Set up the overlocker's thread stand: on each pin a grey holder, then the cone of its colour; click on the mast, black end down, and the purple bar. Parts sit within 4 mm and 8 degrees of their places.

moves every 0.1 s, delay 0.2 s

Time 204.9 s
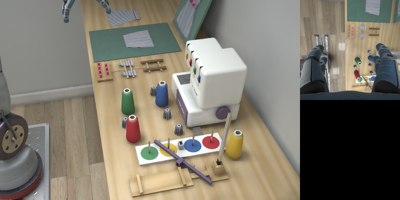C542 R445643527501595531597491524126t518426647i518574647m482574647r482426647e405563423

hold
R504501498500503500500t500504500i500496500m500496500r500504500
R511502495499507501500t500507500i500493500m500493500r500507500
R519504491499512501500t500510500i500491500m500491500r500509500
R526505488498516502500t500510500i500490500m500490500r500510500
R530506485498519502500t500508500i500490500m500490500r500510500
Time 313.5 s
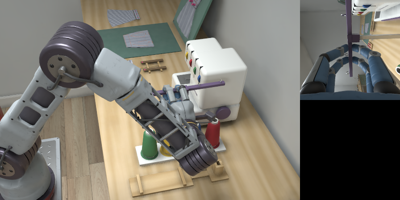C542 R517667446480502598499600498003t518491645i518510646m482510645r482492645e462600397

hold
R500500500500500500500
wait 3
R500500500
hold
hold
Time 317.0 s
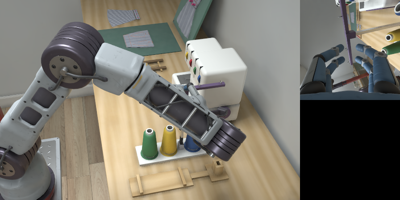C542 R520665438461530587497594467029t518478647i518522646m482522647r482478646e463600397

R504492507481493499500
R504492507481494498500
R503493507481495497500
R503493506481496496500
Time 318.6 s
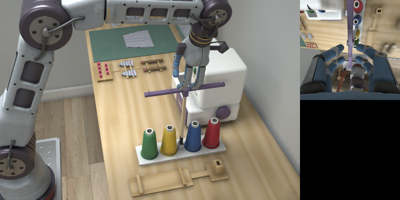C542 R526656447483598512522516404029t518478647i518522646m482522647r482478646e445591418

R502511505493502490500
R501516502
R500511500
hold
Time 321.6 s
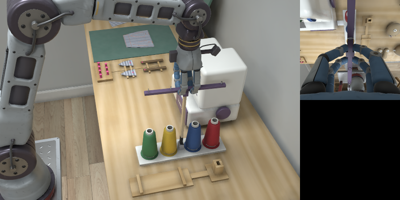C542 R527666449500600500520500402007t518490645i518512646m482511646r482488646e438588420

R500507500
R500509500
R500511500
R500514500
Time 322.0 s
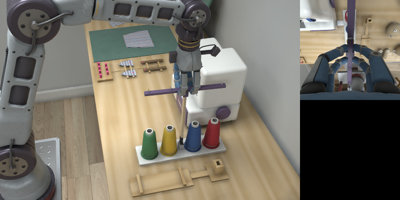C542 R527666449500600500520500402007t519490645i518512646m482511646r482488645e438588420

R500515500
hold
hold
R500510500
R500505500
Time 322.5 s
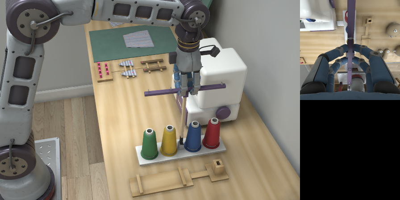C542 R527667449501600500520500402007t519490645i518512646m482511646r482488645e438588420

R500501500
R500497500
R500497500
hold
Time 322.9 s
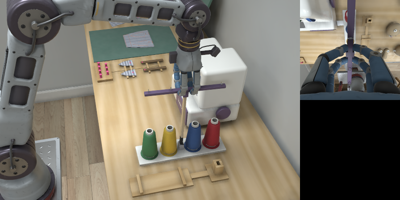C542 R527666449500600500520500402007t519490645i518512646m482511646r482488645e438588420

hold
hold
R500497500
R500495500
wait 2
Rt500525485i500462476m500462475r500537476
R500496500t500506497i500490496m500490496r500510496
R500497500t500499500i500499500m500499500r500501500
Ri500500499m500500499r500500499
Rt500500499i500500499m500500499r500500499
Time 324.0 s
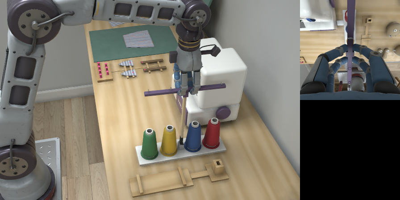C542 R527666449500600500520500402008t519489645i518513646m482511647r482487646e438588420

Rt500500499i500500499m500500499
Rt500498499i500502499m500502499r500498499
Rt500492501i500507500m500509500r500493500
Rt500488501i500511500m500513500r500488500
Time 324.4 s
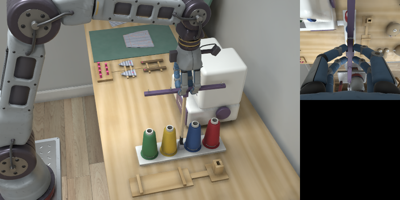C542 R527665449500600500520500402013t519487645i518515646m482514647r482485646e438588420

Rt500487501i500512500m500513500r500488501
Rt500488500i500511500m500512500r500488500
Rt500489500i500511500m500511500r500489500
R500501500r500492500
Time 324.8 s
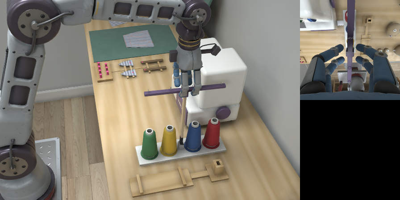C542 R527665449500600500520500402034t519475646i518525646m482525646r482475646e438588420

R500503500
hold
hold
hold
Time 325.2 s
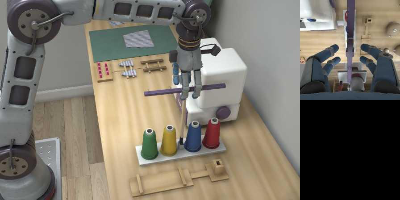C542 R527666449500600500520500402054t519465646i518535646m482535646r482465646e438588420

R500489500
R497477499500500499500
R483470495502500494500
R466471490503500490500
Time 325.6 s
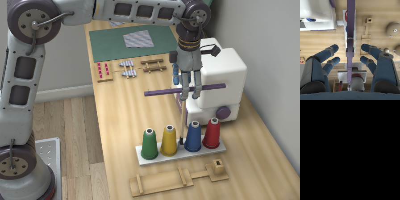C542 R527665449500600500520500402055t519464646i518535646m482535646r482464646e438588420

R452475486504500486500
R447483485504500485500
R446486484505500485500
R450488485504500487500
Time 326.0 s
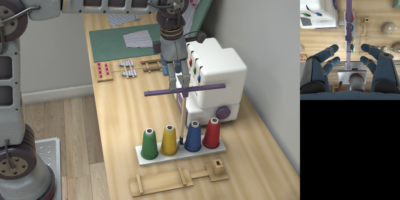C542 R517654446512599504520502402055t519464646i518535646m482535646r482464646e419583414

R461491488503500490500
R474494492501500494500
R488497496
R496498499500500500500
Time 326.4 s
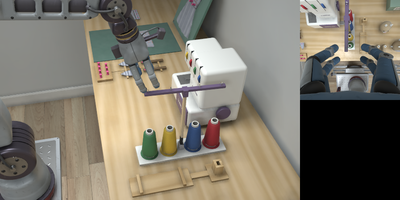C542 R497648439531595510521504402055t519464646i518535646m482535646r482464646e388583404

hold
R500500500
hold
hold
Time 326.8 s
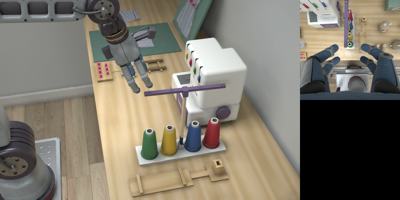C542 R494647438533594511521504402055t519464646i518535646m482535646r482464646e384584402

hold
hold
hold
hold
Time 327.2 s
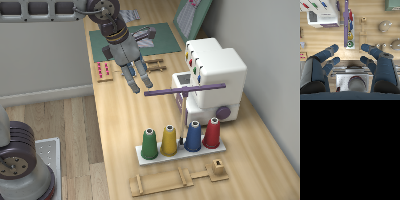C542 R494648438532594511521504402055t519464646i518535646m482535646r482464646e384584402

hold
hold
hold
hold
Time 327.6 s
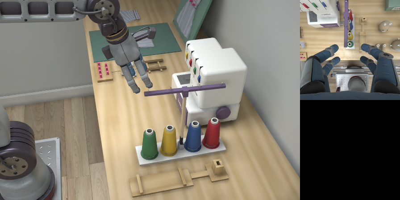C542 R494648438532594511521504402055t519464646i518535646m482535646r482464646e384584402

done
